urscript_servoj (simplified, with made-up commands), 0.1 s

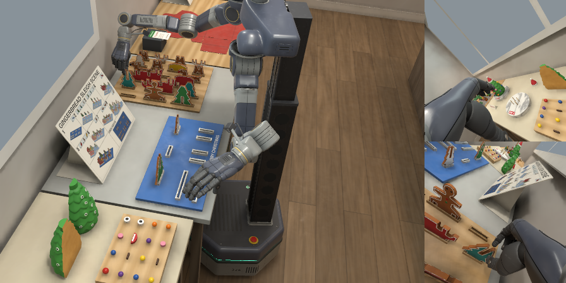R joints 33 60 -42 30 72 -87 -96, 585 -307 912, -1 0 -100, 19 98 0, 11, tips 15 29 125, 15 65 126, 7 44 74, -10 40 66, -21 39 60. L joints 91 44 3 92 50 -89 -37, 233 697 1169, 39 27 -88, -73 -49 -48, 96, tips 15 12 123, 21 -106 124, 4 -106 125, -13 -107 122, -28 -104 102. Torso joints 676. Base. Camera 283 1578 2128, -6 -75 -66, -100 2 6
right: servoj([0.5841, 1.0517, -0.7251, 0.5262, 1.2606, -1.5231, -1.6670])
right: rq_move(227)
right: set_thumb([0.015, 0.029, 0.125])
right: set_index([0.015, 0.065, 0.126])
right: set_middle([0.007, 0.044, 0.074])
right: set_ring([-0.010, 0.040, 0.066])
right: set_little([-0.021, 0.039, 0.060])
left: servoj([1.5950, 0.7682, 0.0440, 1.6105, 0.8740, -1.5582, -0.6530])
left: rq_move(0)
left: set_thumb([0.015, 0.012, 0.123])
left: set_index([0.021, -0.106, 0.124])
left: set_middle([0.004, -0.106, 0.125])
left: set_ring([-0.013, -0.107, 0.122])
left: set_little([-0.028, -0.104, 0.102])
set_torso([0.676])
set_base([0.000, 0.000, 0.0000])

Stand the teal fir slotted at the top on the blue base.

right: servoj([0.5683, 1.0452, -0.7197, 0.4793, 1.2582, -1.4951, -1.7053])
right: rq_move(226)
right: set_middle([0.007, 0.044, 0.075])
right: set_ring([-0.010, 0.040, 0.065])
set_base([0.000, 0.000, -0.0001])
